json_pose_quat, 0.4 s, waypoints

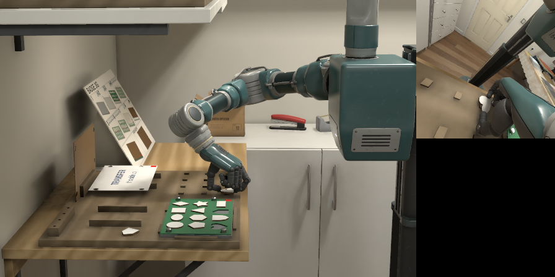R 356 -152 22, 0 0 -100, -98 18 0, 19, tips 17 23 107, 17 70 108, 7 43 74, -10 40 66, -21 39 60. Base. Camera 332 1579 571, 4 -97 -23, -100 -4 -1
{"arm": {"position": [0.356, -0.152, 0.022], "rotation": [0.000, -0.639, 0.769, -0.001], "gripper": 0.019, "thumb": [0.017, 0.023, 0.107], "index": [0.017, 0.070, 0.108], "middle": [0.007, 0.043, 0.074], "ring": [-0.010, 0.040, 0.066], "little": [-0.021, 0.039, 0.060]}, "base": [0.000, 0.000, 0.000]}

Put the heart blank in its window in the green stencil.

{"arm": {"gripper": 0.015, "thumb": [0.016, 0.025, 0.106], "index": [0.017, 0.066, 0.107], "middle": [0.007, 0.043, 0.071], "ring": [-0.010, 0.040, 0.063], "little": [-0.020, 0.039, 0.057]}}
